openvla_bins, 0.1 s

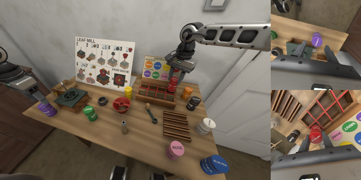R 202 -52 466, 0 73 68, -67 -50 54, 40. L -429 44 401, 0 73 68, -95 -20 22, 62. Base. Head 9 43. Camera 414, 0 -73 -68

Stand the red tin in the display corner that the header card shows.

128 130 130 128 128 128 70 128 128 128 128 128 128 143 128 128 128 128 128
